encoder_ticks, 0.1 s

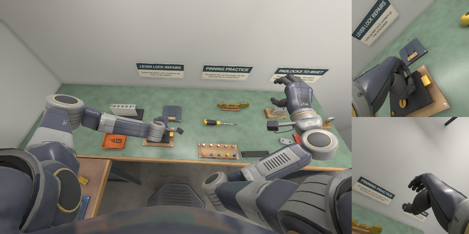R joints -38 17 89 123 50 -66 -53, 479 -358 354, 77 -4 -64, 64 -3 77, 50, tips 15 14 124, 21 79 126, 4 79 125, -12 80 122, -28 82 109. L joints 29 64 -128 92 14 -59 104, 451 85 35, 0 0 -100, -100 1 0, 0, tips 18 -37 105, 19 -56 108, 6 -44 68, -10 -40 60, -21 -40 54. Torso joints 773. Base. Head 3 58. Camera 102 4 739, 53 3 -85, 5 -100 0
1620,2244,3061,3451,2613,1296,1443,50,15,14,124,21,79,126,4,79,125,-12,80,122,-28,82,109,2383,2780,593,3097,2202,1372,3236,0,18,-37,105,19,-56,108,6,-44,68,-10,-40,60,-21,-40,54,773,0,0,2048,2084,2708

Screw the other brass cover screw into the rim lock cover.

1621,2245,3060,3451,2613,1295,1444,50,15,14,124,21,80,126,4,79,125,-12,80,122,-27,82,109,2417,2871,513,3087,2169,1665,3074,0,19,-45,101,21,-47,103,6,-44,65,-10,-41,57,-21,-40,53,772,0,0,2048,2084,2708
